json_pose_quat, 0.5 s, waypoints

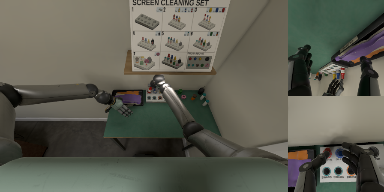R 714 -89 113, 52 1 -85, 1 -100 -1, 33, tips 0 -26 145, 23 24 146, 0 24 147, -23 24 147. L 516 151 94, 23 -39 -89, 85 52 -1, 126, tips 0 75 145, 23 -74 147, 0 -74 147, -23 -74 147. Base. Head 0 54. Camera 121 5 785, 58 0 -81, 0 -100 0
{"right": {"position": [0.714, -0.089, 0.113], "rotation": [0.005, -0.962, -0.005, -0.271], "gripper": 0.033, "thumb": [0.000, -0.026, 0.145], "index": [0.023, 0.024, 0.146], "middle": [0.000, 0.024, 0.147], "ring": [-0.023, 0.024, 0.147]}, "left": {"position": [0.516, 0.151, 0.094], "rotation": [0.204, 0.475, 0.848, -0.118], "gripper": 0.126, "thumb": [0.000, 0.075, 0.145], "index": [0.023, -0.074, 0.147], "middle": [0.000, -0.074, 0.147], "ring": [-0.023, -0.074, 0.147]}, "base": [0.000, 0.000, 0.000], "head": [0.001, 0.948]}

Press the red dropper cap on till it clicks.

{"right": {"position": [0.713, -0.100, 0.090], "rotation": [-0.018, -0.966, -0.004, -0.257], "gripper": 0.018, "thumb": [0.000, -0.013, 0.143], "middle": [0.000, 0.025, 0.147]}, "left": {"position": [0.519, 0.150, 0.093], "rotation": [0.203, 0.475, 0.848, -0.118], "middle": [0.000, -0.073, 0.147]}, "base": [0.000, 0.000, -0.002]}
